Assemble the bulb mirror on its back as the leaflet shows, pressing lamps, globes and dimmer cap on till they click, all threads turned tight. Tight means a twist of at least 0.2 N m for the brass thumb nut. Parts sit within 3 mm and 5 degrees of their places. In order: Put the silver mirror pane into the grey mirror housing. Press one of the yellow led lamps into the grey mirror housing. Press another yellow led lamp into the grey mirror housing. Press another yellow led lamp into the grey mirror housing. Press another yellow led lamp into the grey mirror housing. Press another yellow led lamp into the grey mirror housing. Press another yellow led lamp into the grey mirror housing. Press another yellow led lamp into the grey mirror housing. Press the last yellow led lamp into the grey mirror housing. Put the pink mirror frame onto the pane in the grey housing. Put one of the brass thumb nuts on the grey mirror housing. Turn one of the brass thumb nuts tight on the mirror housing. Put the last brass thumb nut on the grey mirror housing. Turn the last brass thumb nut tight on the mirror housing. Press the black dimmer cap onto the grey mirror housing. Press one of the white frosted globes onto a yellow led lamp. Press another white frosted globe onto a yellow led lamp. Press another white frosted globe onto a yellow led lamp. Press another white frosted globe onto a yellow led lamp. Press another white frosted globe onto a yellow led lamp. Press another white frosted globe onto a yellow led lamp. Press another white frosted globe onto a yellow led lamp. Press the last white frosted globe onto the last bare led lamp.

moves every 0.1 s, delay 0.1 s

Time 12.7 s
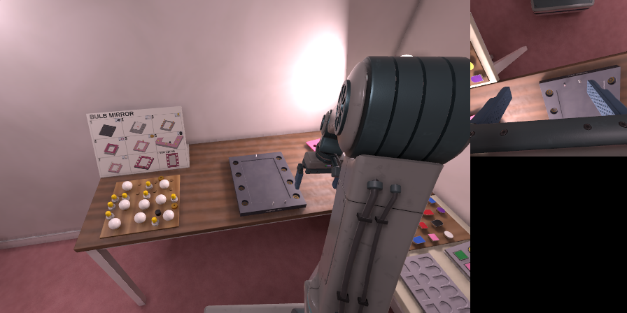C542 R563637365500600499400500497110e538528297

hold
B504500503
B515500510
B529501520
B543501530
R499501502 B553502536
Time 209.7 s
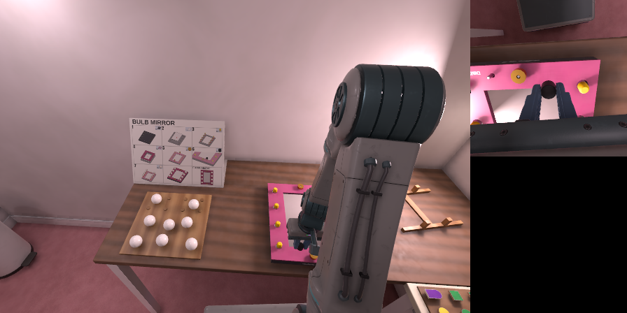C542 R555677335500600500400500504020e544534310

R555499491500502500500e529503493
R551499492500502499500e527503493
R532499494
R512499498
hold
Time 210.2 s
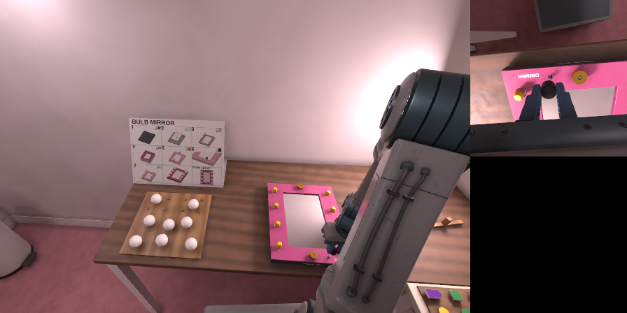C542 R578676331500600500400500507020e558535306

R499500501
R500500500500501500500
hold
R499504500
R498512500
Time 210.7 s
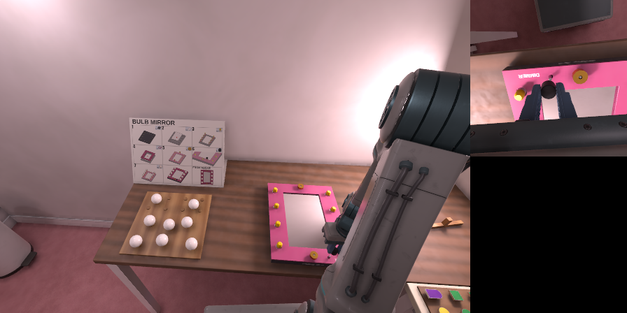C542 R578676331500600500400500507020e558535306

R498515501
R499512501
R500509500
R500509500
R500507500
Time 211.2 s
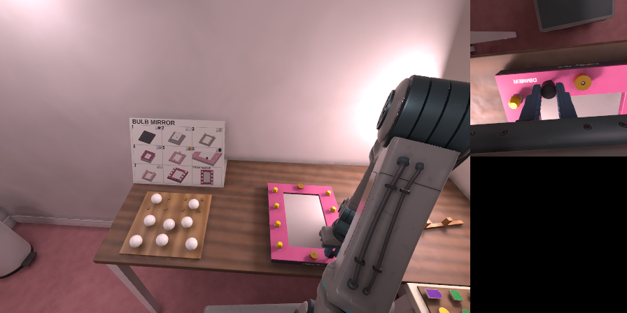C542 R577683331500600500400500507020e562539311

hold
hold
hold
R500503500
R500507500
R501509500
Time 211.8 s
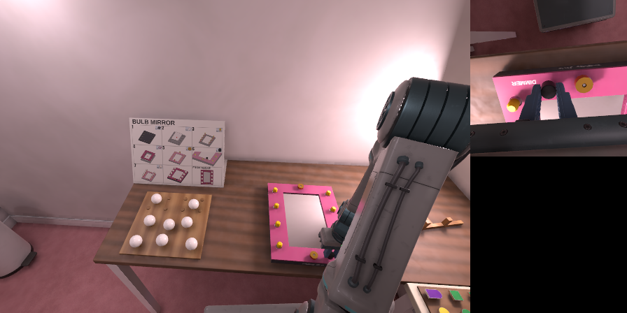C542 R577685331500600500400500507020e563541313

R501508500
hold
hold
R501500500
R501497500
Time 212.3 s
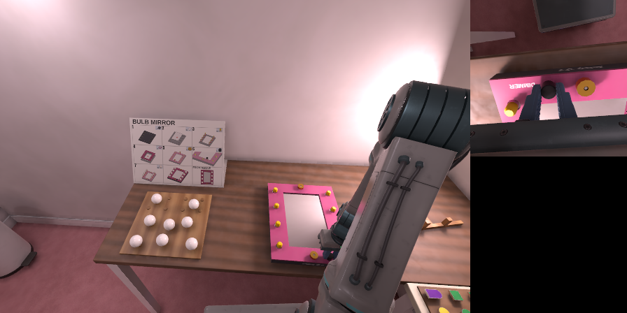C542 R577687331500600500400500507020e565542314

R501496500
hold
hold
R501496500500500499513
hold
hold
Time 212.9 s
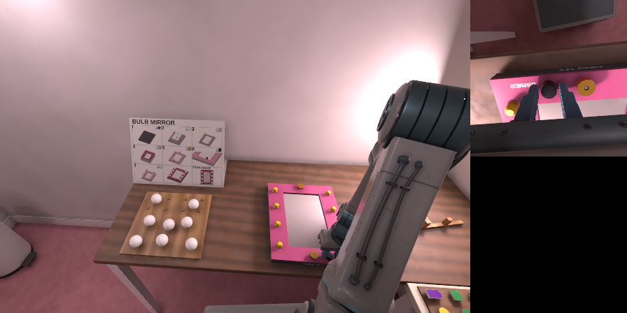C542 R577687331500600500400500507029e565542314

hold
R497491500
R493475501
R481472503500499500503
R463485506500498501500
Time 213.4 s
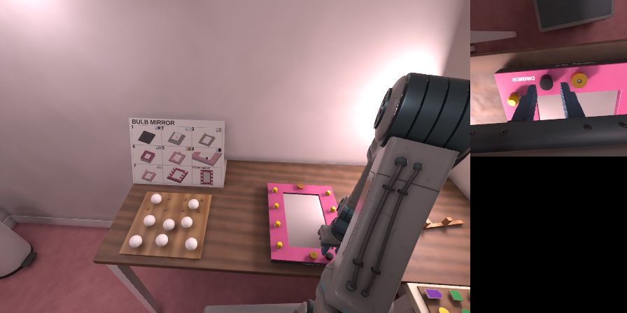C542 R576679332501600500400501507034e560538310

R450497509499498501500
R447500510500498500500
R446500510500497500504
R447500510500497501500
R447501509500498501500
